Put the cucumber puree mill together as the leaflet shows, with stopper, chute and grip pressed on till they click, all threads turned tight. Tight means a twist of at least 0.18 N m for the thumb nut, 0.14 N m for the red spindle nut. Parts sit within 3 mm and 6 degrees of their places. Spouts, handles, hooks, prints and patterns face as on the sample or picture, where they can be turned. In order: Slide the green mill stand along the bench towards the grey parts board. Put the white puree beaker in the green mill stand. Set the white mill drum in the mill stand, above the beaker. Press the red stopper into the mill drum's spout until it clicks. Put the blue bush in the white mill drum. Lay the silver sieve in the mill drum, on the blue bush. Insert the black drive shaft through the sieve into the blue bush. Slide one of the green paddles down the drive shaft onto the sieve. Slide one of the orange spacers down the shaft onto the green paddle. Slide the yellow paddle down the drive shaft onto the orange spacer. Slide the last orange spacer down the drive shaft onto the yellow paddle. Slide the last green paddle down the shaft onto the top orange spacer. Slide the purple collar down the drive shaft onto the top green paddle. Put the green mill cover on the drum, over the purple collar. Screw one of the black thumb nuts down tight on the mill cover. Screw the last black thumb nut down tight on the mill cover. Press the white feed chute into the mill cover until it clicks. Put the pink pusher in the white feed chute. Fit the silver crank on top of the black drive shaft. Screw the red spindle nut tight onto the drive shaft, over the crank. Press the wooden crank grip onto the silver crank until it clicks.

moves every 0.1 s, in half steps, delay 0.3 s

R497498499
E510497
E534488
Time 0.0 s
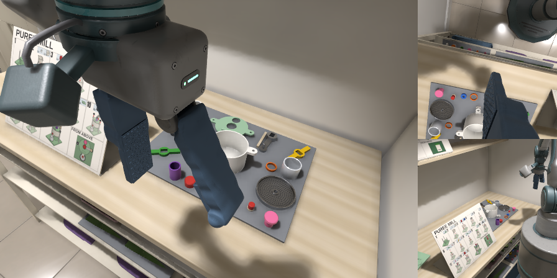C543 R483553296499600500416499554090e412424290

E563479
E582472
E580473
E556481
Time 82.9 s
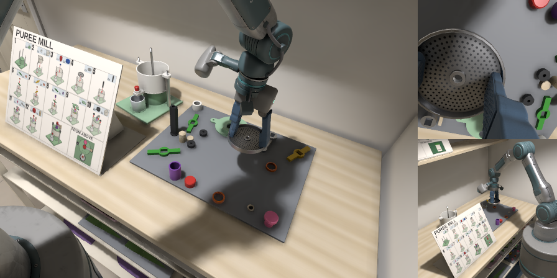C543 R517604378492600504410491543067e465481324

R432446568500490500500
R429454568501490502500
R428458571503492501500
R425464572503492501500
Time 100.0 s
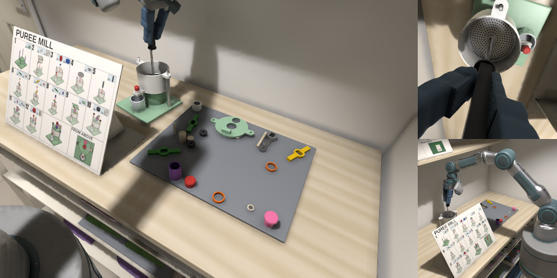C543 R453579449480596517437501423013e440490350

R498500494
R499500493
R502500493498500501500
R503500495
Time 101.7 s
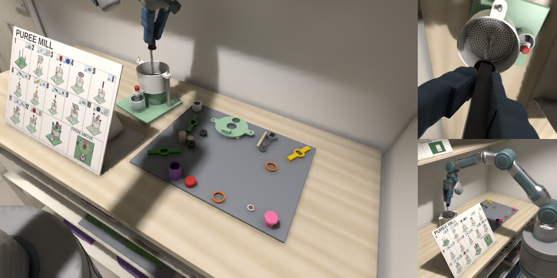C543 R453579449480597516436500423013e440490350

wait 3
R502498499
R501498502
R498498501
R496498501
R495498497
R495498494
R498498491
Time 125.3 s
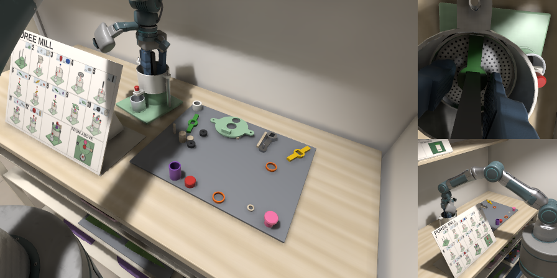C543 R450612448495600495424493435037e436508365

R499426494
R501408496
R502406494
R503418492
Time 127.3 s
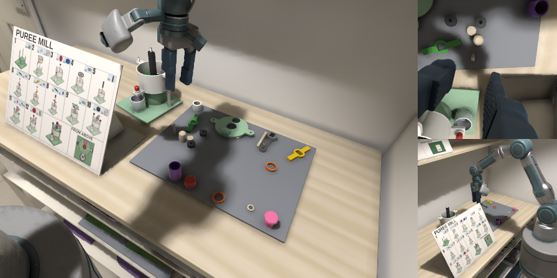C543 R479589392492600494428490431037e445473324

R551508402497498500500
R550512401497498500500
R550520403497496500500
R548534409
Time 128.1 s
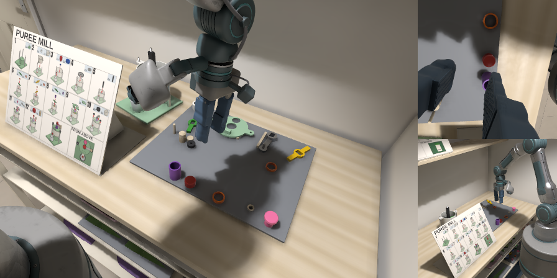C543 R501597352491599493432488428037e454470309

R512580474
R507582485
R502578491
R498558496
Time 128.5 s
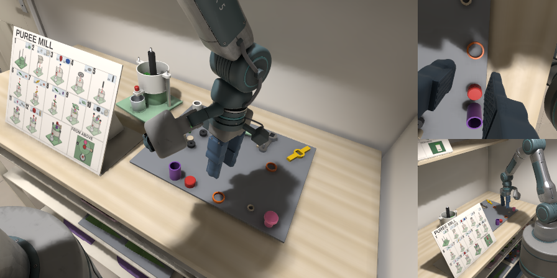C543 R507613341490599492433487427037e465476312

R498536499500500497500
R497514500
hold
hold
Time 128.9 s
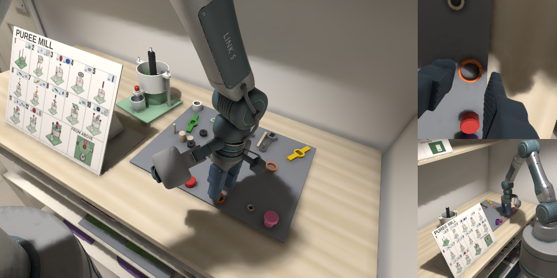C543 R508628340491599491433487427037e472483316

R498498499
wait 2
R497498500
R496498502
hold
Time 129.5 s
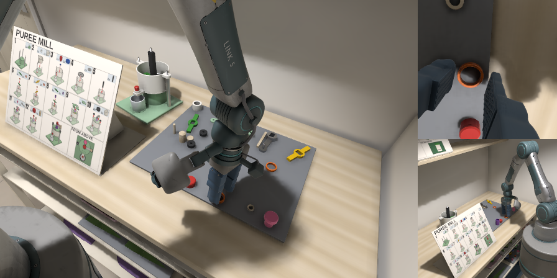C543 R508629340491599491433488427037e473483317

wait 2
R497506500
R497514500
R497518500
R499518502500500500500
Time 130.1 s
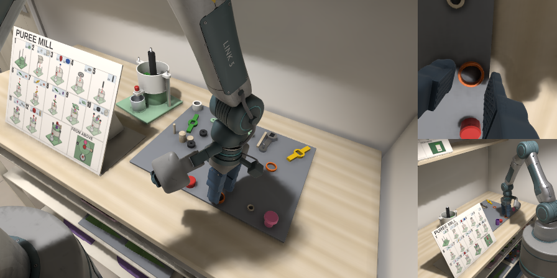C543 R508629340492599491433488427037e473484317

R497514500
R497508500
hold
hold
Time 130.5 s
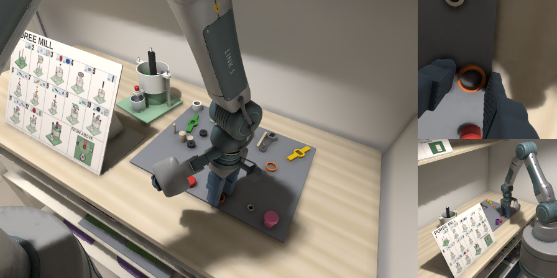C543 R508634340491599491433487427037e475486319

R496502499499500501496
hold
hold
R497502497500500500495
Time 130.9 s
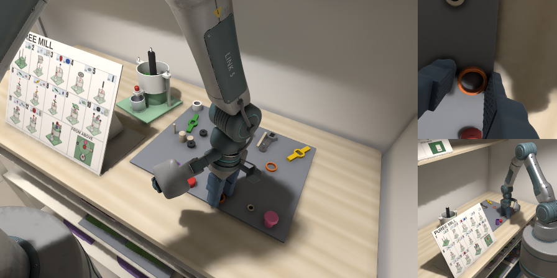C543 R508634340492599491433488427036e475486319

hold
hold
R497500497499500501500
hold
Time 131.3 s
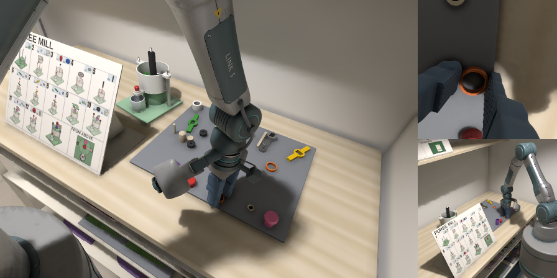C543 R508634340492599491433488427030e475486319

hold
R496490499
R496476499
R493458508
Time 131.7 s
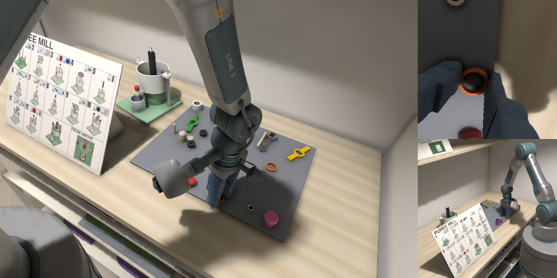C543 R508634340491599491433487427030e476486319

R486448519
R473440543
R463434563500498500500
R457430577
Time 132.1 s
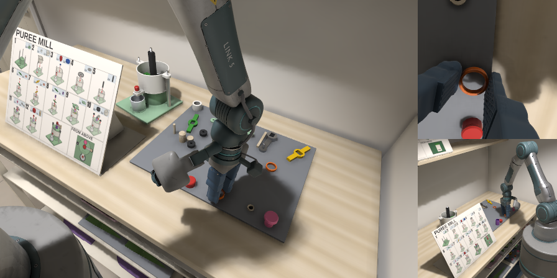C543 R507627342491599491433487427030e471482317

R455430581501498501500
R455430581501498501500
R456430579
R456430579501498501500
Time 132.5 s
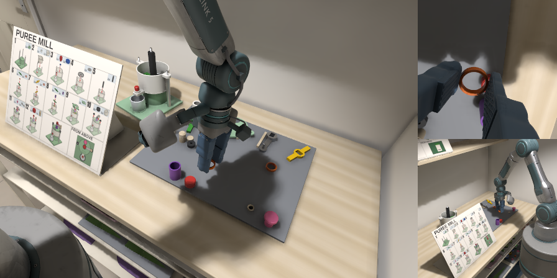C543 R498613357492599490434487426030e459477319

R454430580
R453434581501498501500
R453440584
R453446587501498501500
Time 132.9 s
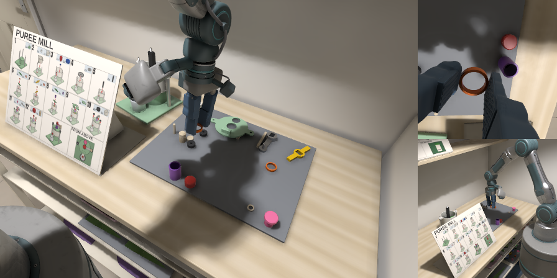C543 R489598375492599490434487426030e450474321

R450452590501496501500
R449462592
R449468595
R447478596500498500500
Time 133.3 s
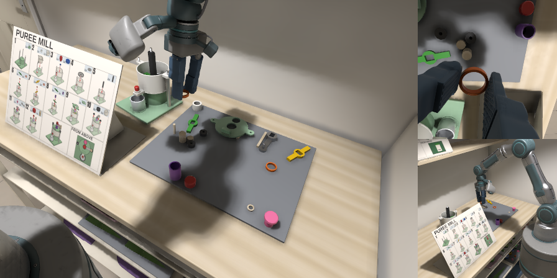C543 R479587394491599490436487424030e445475327

R446484598
R447490599503498500500
R447494599504498501500
R446498598503496500500
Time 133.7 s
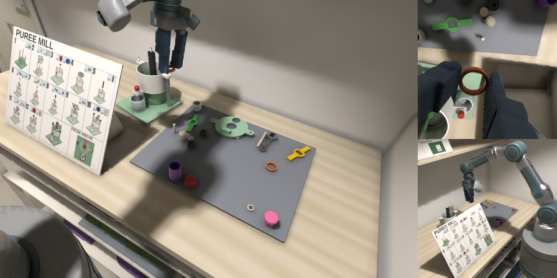C543 R468582415492599489437486424030e441481339

R448498595
R453498586
R461500572501498501500
R476506544
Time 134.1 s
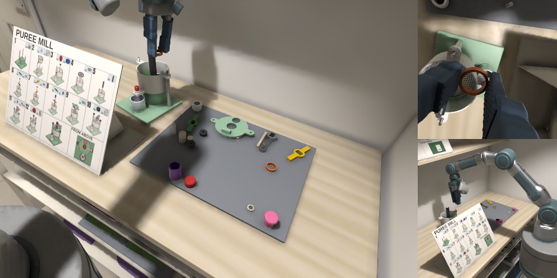C543 R456582436492599489439487422030e438493353

R488512520
R499506504
R501500499503500500500
hold
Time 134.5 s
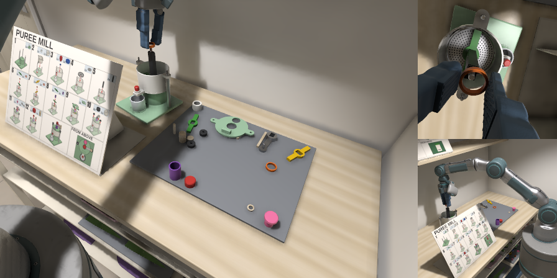C543 R450583447492599489439487422030e436503361

hold
hold
hold
R503496494
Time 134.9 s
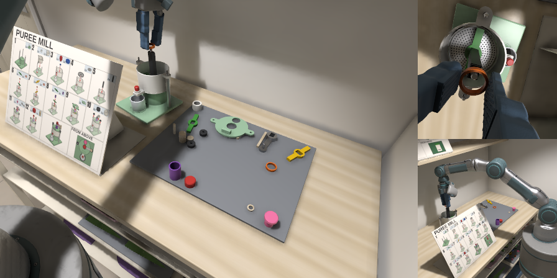C543 R450584448492599490439487421030e436503361

hold
R503496494
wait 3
R499500496
R500504494
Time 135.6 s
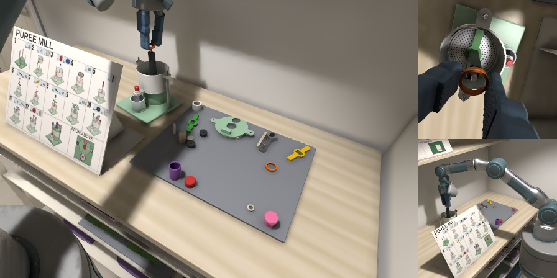C543 R451584447492599490439487421030e436503361

R502506496
R502506496
R500508497
R500508497
R500508497
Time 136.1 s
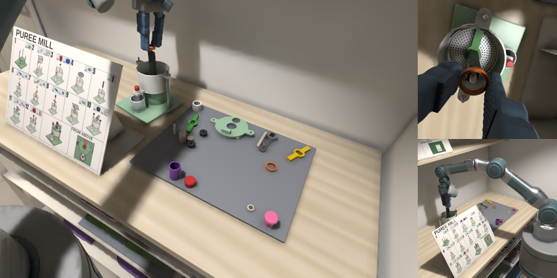C543 R451585447492599490439487421030e436503361

R502508496
R502508496
R502508496
R500504497
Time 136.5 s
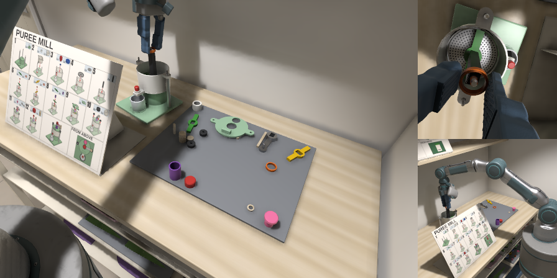C543 R451587447492599490439487421030e436504362

hold
hold
hold
R502508496
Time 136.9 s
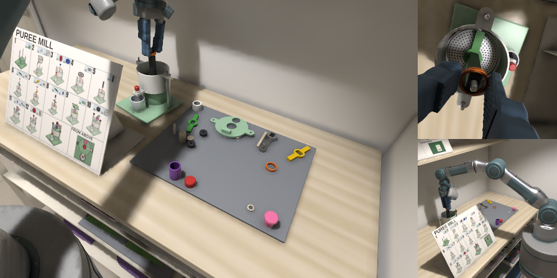C543 R451589447492599490439487422030e436504362

R502520496
R500538497501500499500
R500550497
R499558496503500497500
R500558497
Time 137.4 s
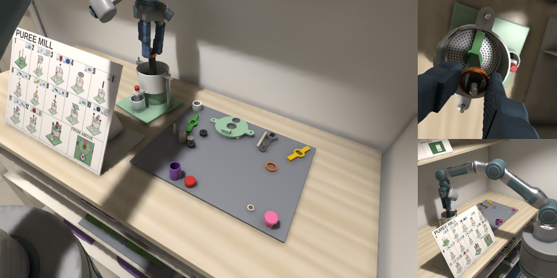C543 R451592447492599490439488421030e437505363

R502550496
R502542496503500500500
R500528497
R500514497501500499510
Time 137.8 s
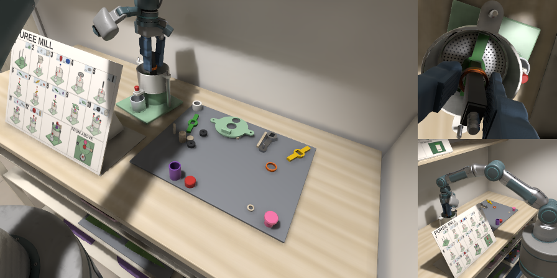C543 R451605447494599491439489421030e437508365

R500504497500500500506
R500500497500500500500
hold
hold
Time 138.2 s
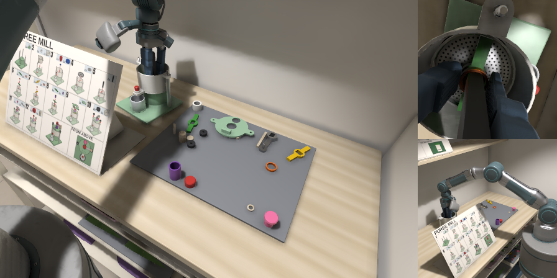C543 R451611447494600492439490421030e437509365

hold
R500486494
R499472493
R500446494
R500422497
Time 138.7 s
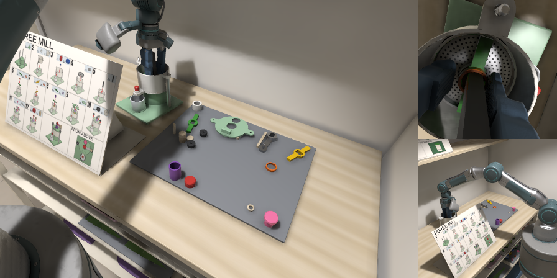C543 R451611447494600492439490421036e437509365

R500406497
R502402496
R507412493500502500500
R518432487500508500503
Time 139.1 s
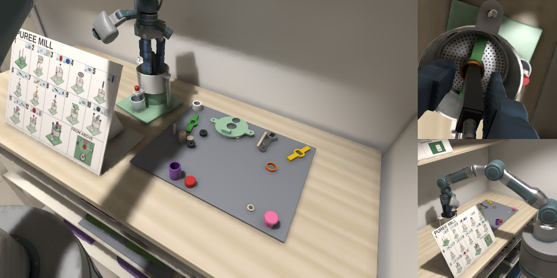C543 R451599447494600492439490421036e436504362

R539470478500518500500
R563502468500528500500
R581524459500536500500
R592530455500540500500
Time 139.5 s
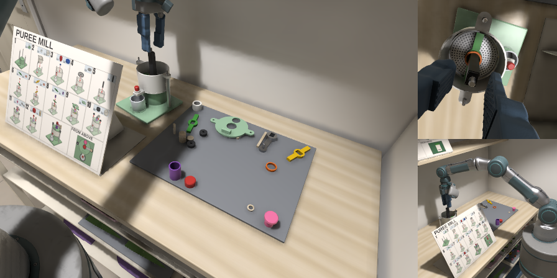C543 R453583445494600493436491424036e437499358

R594534450500542500500
R595534451500542500500
R595534452500542500500
R596534452500542500500
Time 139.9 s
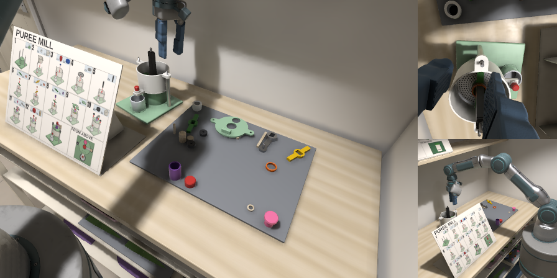C543 R471588437492600495418490444039e447497353

R596536452500542500500
R596534451500544498500
R596534452500544498500
R596534453500542500500
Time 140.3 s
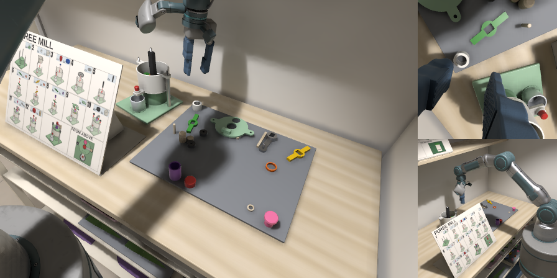C543 R491596427490599497404490472039e457498349

R596536453500542500500
R596534453500542498500
R595534453502542498500
R593534453501542498500
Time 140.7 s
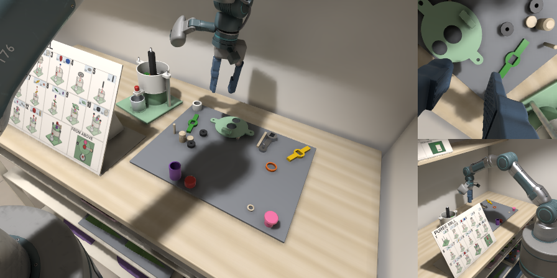C543 R512604418489599500401489504039e469502346

R594534453499542498500
R594534455499542498500
R596536454502542499500
R593534453502542499500
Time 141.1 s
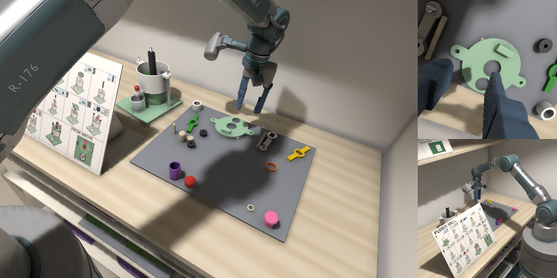C543 R533612408490599504407490535039e480509342

R594534451500542497500
R592532455500542497500
R581530461500538497500
R565526468500530500500
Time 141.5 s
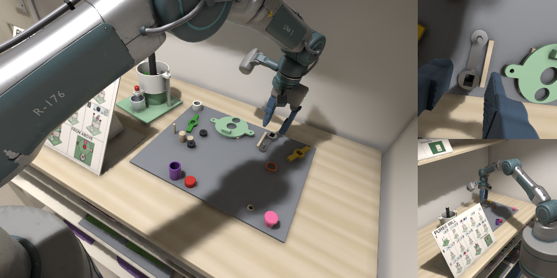C543 R554620398491599506423489562039e492521337

R539524479501518498500
R516522489499508497500
R501512498499502497500
hold
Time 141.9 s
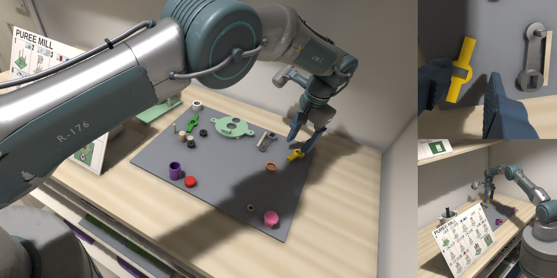C543 R570627391493599508441489580039e500533334

hold
hold
hold
hold
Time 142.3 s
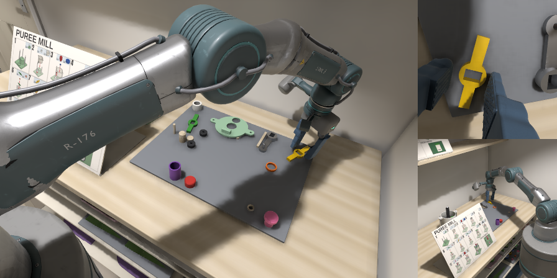C543 R572630390494600508442490581039e500534334

R493496500
hold
hold
R496496500
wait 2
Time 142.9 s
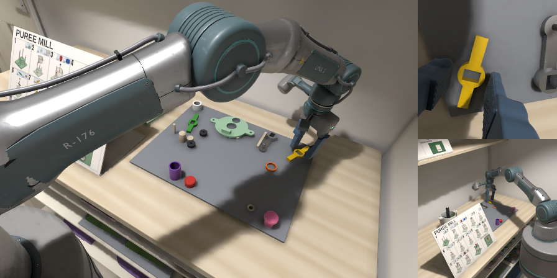C543 R571630390494600508442490581039e500534334

R497502498
R498510499
R498518499
R498520499
R498516499
R497510498
